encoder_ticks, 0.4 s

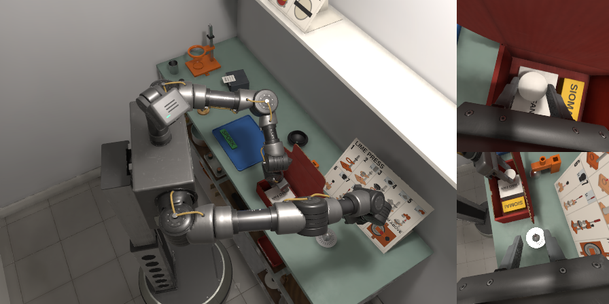R joints 95 10 -136 39 -42 64 -147, 682 -185 260, -15 47 -87, 95 31 0, 39. L joints 83 -3 -126 87 -63 -27 22, 532 66 92, 38 13 -91, 32 -95 0, 51. Torso joints 923. Base. Camera 129 -714 1531, 11 57 -81, 98 -19 0
3127,2167,502,2487,1565,2774,379,39,2995,2013,617,3040,1328,1735,2301,51,923,0,0,2048

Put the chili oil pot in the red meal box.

3127,2167,502,2487,1565,2774,379,39,2948,2022,631,3001,1336,1703,2256,45,923,0,0,2048
